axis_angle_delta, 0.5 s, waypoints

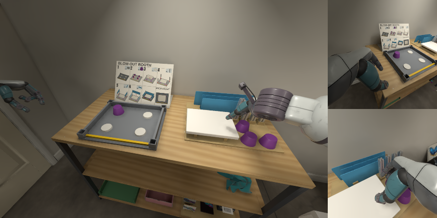R 677 -440 138, 50 21 -84, 40 -92 1, 69, tips 21 13 153, 30 102 155, 6 103 155. L 825 523 189, -28 -50 -82, -88 48 0, 25, tips 21 -26 154, 22 -90 155, 9 -54 93. Base. Head -9 36. Camera 233 -13 533, 80 -12 -59, -15 -99 0

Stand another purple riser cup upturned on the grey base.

right position: -1.4 -10.0 -4.1; rotation: -0.01 0.06 -1.00 7.2; gripper: 7.0; thumb: 0.0 0.0 0.0; index: 0.0 0.0 0.0; middle: 0.0 0.0 0.0
left position: 0.0 0.0 0.0; rotation: 0.89 0.36 -0.27 0.1; gripper: 2.5; thumb: 0.0 0.0 0.0; index: 0.0 0.0 0.0; middle: -0.1 0.0 0.0
base: 0.0 0.0 0.0
head: -0.1 0.0
